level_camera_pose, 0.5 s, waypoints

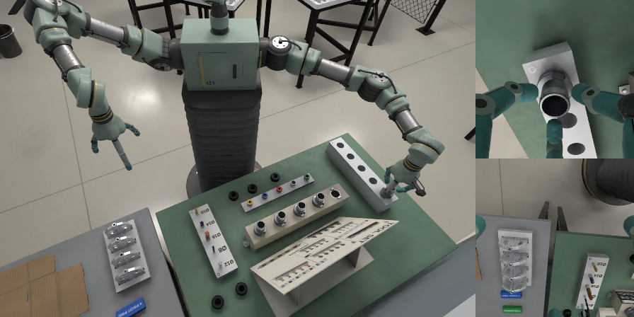R -385 726 572, 0 100 0, 100 0 3, 142, tips 0 -82 147, 71 41 147, -71 41 147. L 595 914 541, 0 100 1, -77 0 -64, 40, tips 0 28 146, 24 -14 146, -25 -14 146. Base. Camera 1044, 1 80 59, 100 -1 0
R404681393500600500600500503142t500500500i500500500m500500500 L649728385500600501423500436040t500500500i500500500m500500500 B500500500

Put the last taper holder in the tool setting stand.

L649731385500600500424500436025t500492500i493504500m507504500
